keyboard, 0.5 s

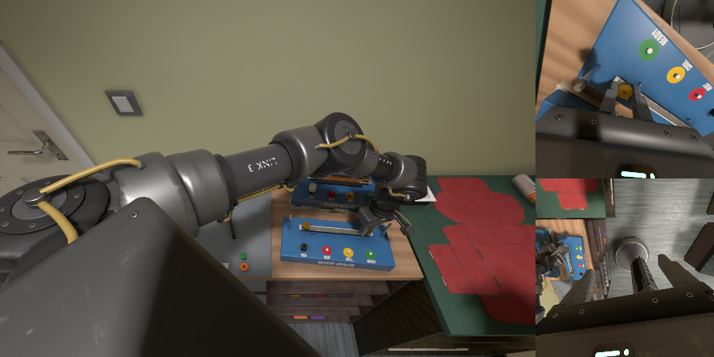R 427 239 -16, 0 100 0, 23 0 -97, 110. L 320 679 373, 0 100 0, -95 0 -32, 24. Head 40 49. Camera 1604, 0 75 66, 100 0 0

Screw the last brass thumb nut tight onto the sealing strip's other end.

L> q6 z11
